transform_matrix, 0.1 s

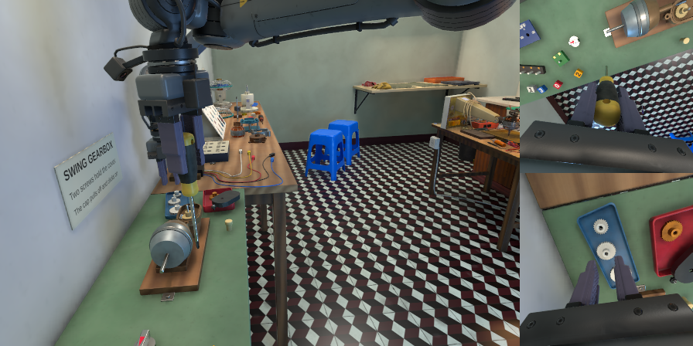R 387 -154 80, 0 1 -100, -100 -5 0, 26. L 230 266 270, -1 0 -100, -46 -89 0, 30. Base. Camera 120 704 409, 1 -94 -35, -100 1 -4
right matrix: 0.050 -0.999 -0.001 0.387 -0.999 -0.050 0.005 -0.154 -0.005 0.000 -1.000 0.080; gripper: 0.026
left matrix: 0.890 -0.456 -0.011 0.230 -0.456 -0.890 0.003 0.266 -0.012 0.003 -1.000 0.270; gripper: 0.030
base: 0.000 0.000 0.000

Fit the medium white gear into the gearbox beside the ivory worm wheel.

right matrix: 0.050 -0.999 0.000 0.387 -0.999 -0.050 0.005 -0.154 -0.005 -0.001 -1.000 0.076
left matrix: 0.890 -0.456 -0.011 0.230 -0.456 -0.890 0.003 0.266 -0.011 0.003 -1.000 0.271; gripper: 0.000
